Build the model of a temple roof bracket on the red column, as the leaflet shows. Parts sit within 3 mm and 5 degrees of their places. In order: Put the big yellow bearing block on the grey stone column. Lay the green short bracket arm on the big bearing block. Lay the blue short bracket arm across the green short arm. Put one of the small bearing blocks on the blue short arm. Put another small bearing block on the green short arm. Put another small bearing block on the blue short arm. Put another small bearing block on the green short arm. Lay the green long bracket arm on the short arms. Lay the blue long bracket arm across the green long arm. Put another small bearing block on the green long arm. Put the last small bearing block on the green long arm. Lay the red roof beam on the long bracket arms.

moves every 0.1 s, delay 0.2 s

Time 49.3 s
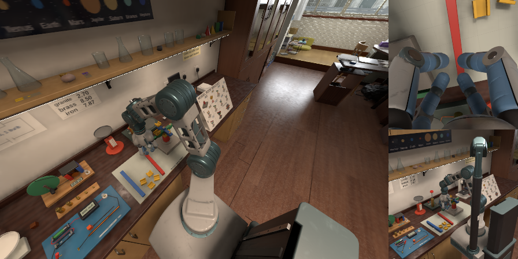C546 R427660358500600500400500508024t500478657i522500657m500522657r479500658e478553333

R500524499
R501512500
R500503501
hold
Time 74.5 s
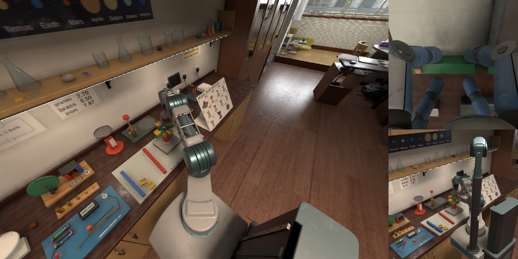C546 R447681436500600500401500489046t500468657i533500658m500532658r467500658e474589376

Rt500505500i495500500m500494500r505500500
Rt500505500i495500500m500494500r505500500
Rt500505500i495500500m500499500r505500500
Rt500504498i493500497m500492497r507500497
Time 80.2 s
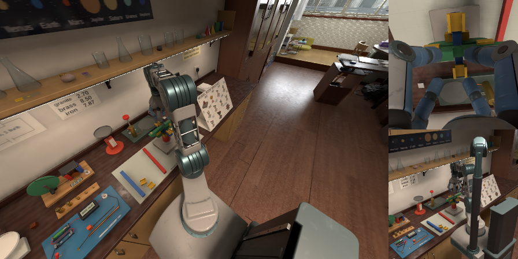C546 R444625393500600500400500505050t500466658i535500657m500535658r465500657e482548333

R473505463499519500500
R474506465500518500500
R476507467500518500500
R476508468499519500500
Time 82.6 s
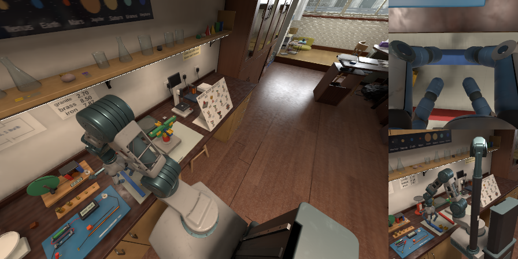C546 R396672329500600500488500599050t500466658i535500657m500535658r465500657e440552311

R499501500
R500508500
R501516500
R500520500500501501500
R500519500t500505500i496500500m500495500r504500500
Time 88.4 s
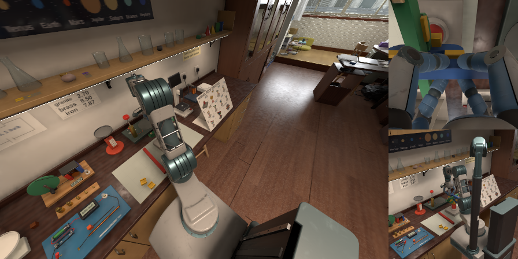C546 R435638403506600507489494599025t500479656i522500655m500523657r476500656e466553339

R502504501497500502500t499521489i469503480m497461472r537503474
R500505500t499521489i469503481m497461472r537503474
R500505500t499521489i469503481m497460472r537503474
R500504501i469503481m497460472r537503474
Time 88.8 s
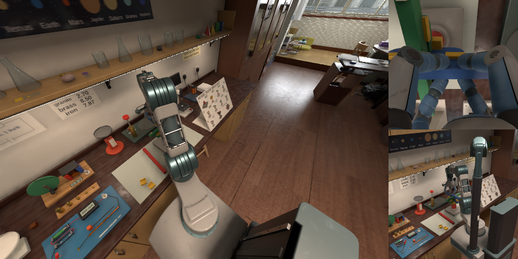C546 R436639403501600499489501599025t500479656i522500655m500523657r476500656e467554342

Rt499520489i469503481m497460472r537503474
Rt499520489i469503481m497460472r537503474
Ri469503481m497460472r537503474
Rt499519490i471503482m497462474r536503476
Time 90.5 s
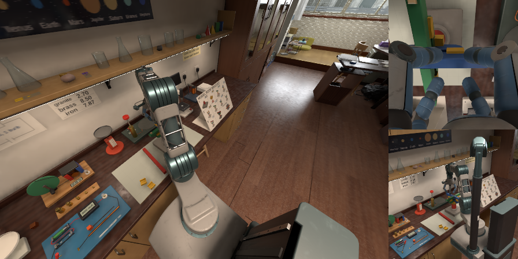C546 R435628401501600500488500599048t500467658i534500657m500533657r466500658e469551336

R491503450499495500500t500510497i486500495m500486494r516500494
R491507451499494500500t500496502i506500503m500507503r494500503
R491510451499494500500i507500503
R492512451499493500500m500510504r490500504e511497474
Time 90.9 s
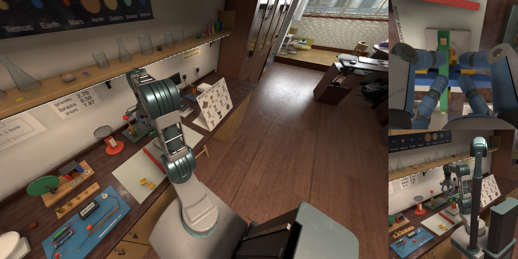C546 R432628381500600500481500598025t500476655i521500654m500520653r480500653e472547321

R492514452499493500500e512498476
R492516453500493500500
R491518453500493500500
R492521454499494500500
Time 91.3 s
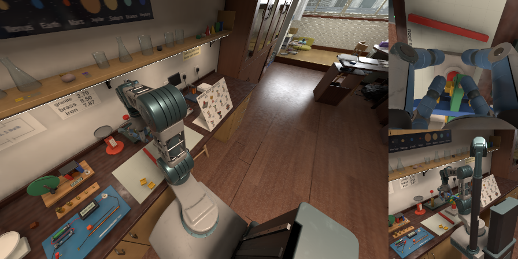C546 R428634360500600500471500596041t500470657i530500657m500530657r470500657e476546309

R493524457499494500500
R493528459499493500500
R493531461499493500500
R495530468499495500500
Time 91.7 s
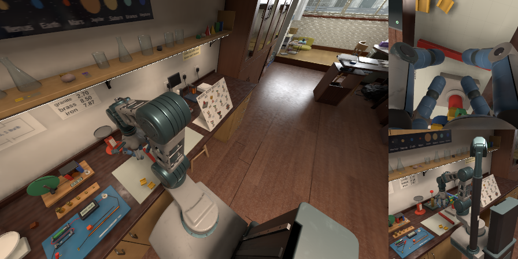C546 R424643340500600500462500592041t500470657i530500657m500530657r470500657e477547303

R497526478500496501500e491499505
R497523485500497501500e494499519
R498523488500498501500e492500526
R499529490499497501500e484502525
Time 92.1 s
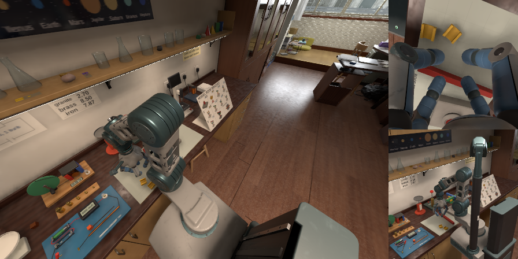C546 R422656328500600500455500589041t500470657i530500657m500530657r470500657e473546306

R499534491499497500500e474504520
R499532495e473506515
R500524499500499501500e480506510
R501513501e490503506
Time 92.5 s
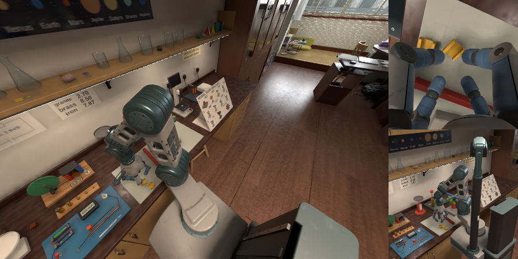C546 R421669323501600500452501588041t500470657i530500657m500530657r470500657e463548315

hold
R500500500
hold
R500501500
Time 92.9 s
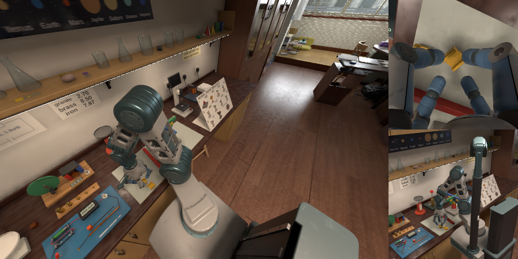C546 R421674324500600500451500587041t500470657i530500657m500530657r470500657e460549316

R500508501
R499516501e486507506
R499519500e484510508
R500518500t500504500i496500500m500496500r505500500e485510506
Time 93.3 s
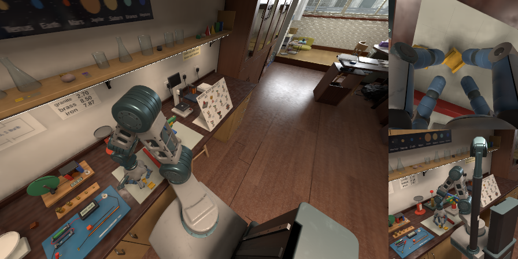C546 R421678324500600500451500587041t500470657i530500657m500530657r470500657e457550317

R500514500e489508504
R500508500t500504500i495500500m500496500r505500500e495505503
R501503500t500504500i495500500m500496500r505500500e499502502
Rt500504500i495500500m500496500r505500500
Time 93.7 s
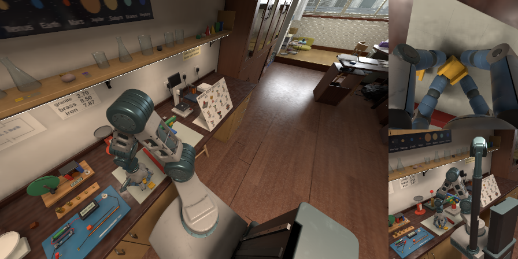C546 R421684324500600500451500587034t500474657i526500657m500527657r474500657e452554319

Rt500504500i498500500m500496500r505500500
Rt500503499i494500497m500495498r506500497
R500499500t500513493i478500488m500479489r522500488
R500491500t500522487i465500478m500466479r535500477
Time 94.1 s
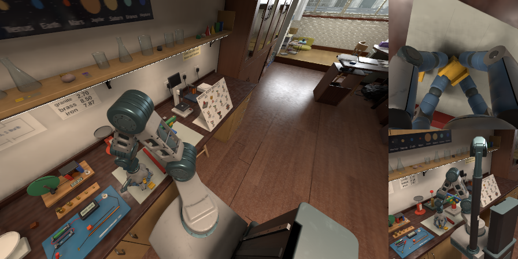C546 R421684324500600500451500587029t500477658i524500658m500525658r477500658e452554320

R500479500t500525485i462500474m500462475r539500473e524493499
R500467502500498500500t500523486m500463475e539491502
R501457505500496500500r538500474e546490503
R503451511500495500500e546490503
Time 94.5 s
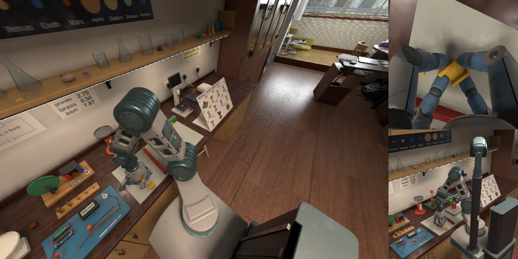C546 R421676324500600500450500587025t500479656i522500656m500523657r478500657e462551320

R503449516500493499500
R504451523500492499500
R505454529500491499500
R507458536500491499500
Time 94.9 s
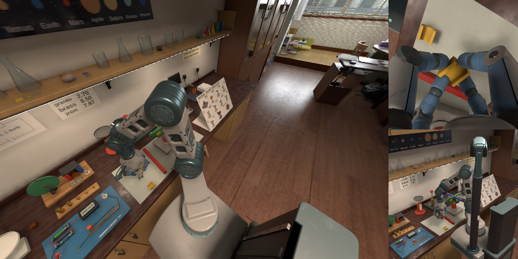C546 R422654330499600500442499581025t500479656i522500656m500523657r478500657e481547320

R508461540500491499500
R508466544500491499500
R508471547500491500500
R509476551501492500500
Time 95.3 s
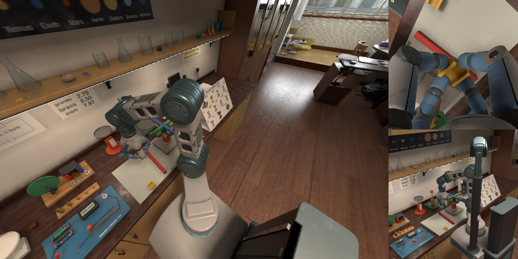C546 R426637347500600500431500573025t500479656i522500656m500523657r478500657e489547322

R510480552501492499500
R509487549500493499500
R508494545500495500500
R506504531501497500500
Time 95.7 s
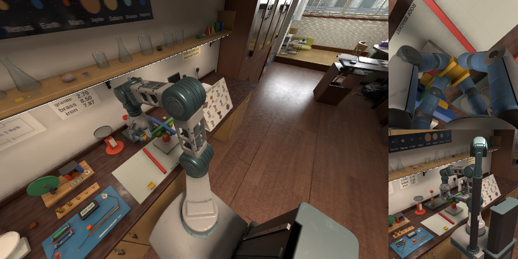C546 R430628368500600500423500564025t500479656i522500656m500523657r478500657e487548327

R504513517501498500500
R501511506
hold
hold
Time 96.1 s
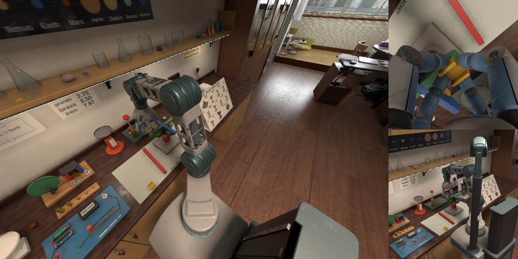C546 R432632377500600500421500561025t500479656i522500656m500523657r478500657e485549332

hold
hold
R500502500501500501500
R501504500
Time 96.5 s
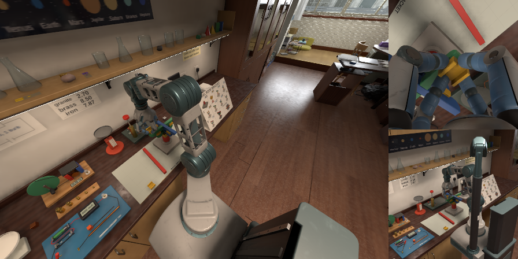C546 R432632377500600500421500561025t500479656i522500656m500523657r478500657e485549332

R501504500501501501500
R500504500
R500504499
R500504500
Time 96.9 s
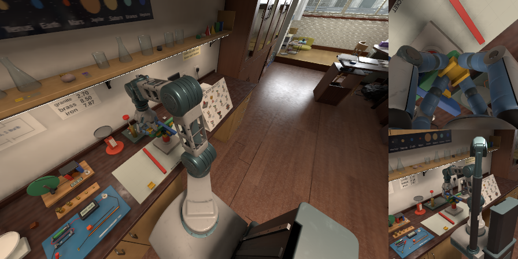C546 R432633377498600502421498562025t500479656i522500656m500523657r478500657e486549331

R500504500t500522488i463500475m500463474r538500473
R500504500
hold
R500501500
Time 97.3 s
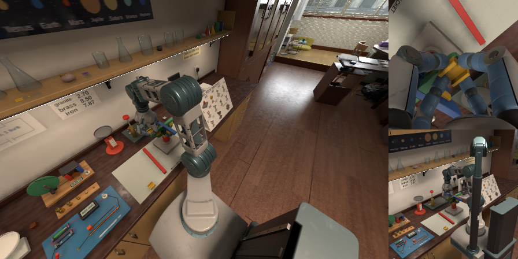C546 R432635377498600502421498562025t500479656i522500656m500523656r478500657e486549331

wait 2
Rt500518491i469500482m500469481r532500480
R499499501t500507497i487500494m500487494r513500494
Rt500499500i501500500m500501500r499500500
Rt500497500i503500500m500503500r497500500
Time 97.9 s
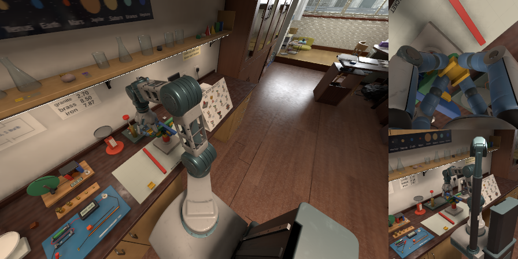C546 R432635377498600502421498562026t500478656i523500657m500523657r478500657e485549332

R500498500t500497500i503500500m500503500r497500500
R500496500t500501499i500500499m500499499r501500499
R500488500t500498500i502500500m500502500r498500500
R500481497t500497500i503500500m500503500r495500500
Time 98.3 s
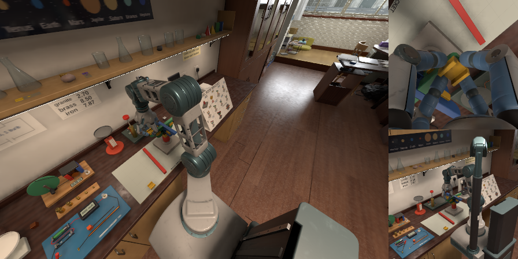C546 R432634378498600502421498562032t500475656i526500657m500526657r475500657e486549331

R501484481
R501492463t500497501i503500500m500503500
R502501451500499499500
R503509448t500498501r499500500
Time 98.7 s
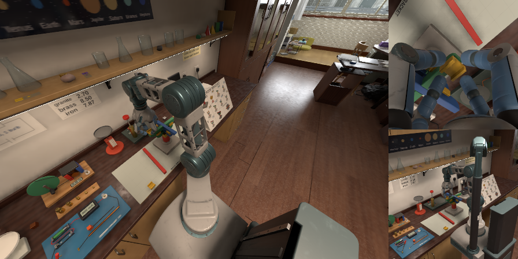C546 R432628369498600502422497562038t500472656i529500657m500529657r471500657e490547326

R503516448499499500500i501500501m500501501e517499488
R503520450498499500500
R503524452t500499500
R501528453499499499500
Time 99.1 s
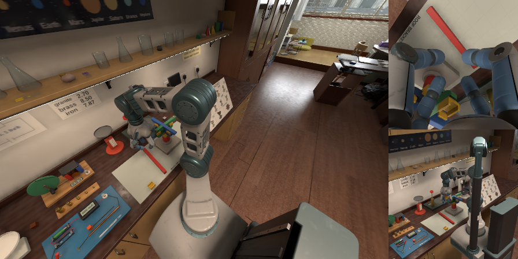C546 R433634347499600502421498561041t500470657i530500657m500530657r470500657e497546320

R501532455499498499500
R502536460
R502541466
R502545472499499500500e474503504
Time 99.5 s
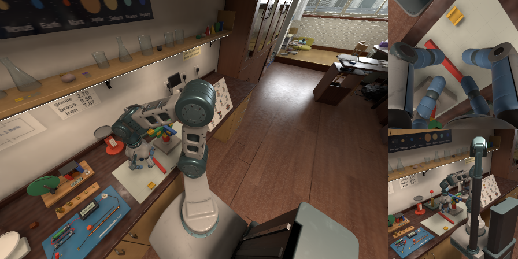C546 R434648328500600501420499560042t500469657i531500658m500531658r470500657e495546319

R501545480e470507504
R503542487e470510499
R500534493
R499525497499499500500
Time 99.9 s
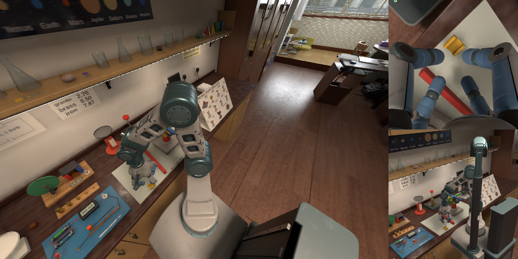C546 R434667319500600501419499559042t500469657i530500658m500531658r470500657e482549319

R500513500
hold
hold
R501499501
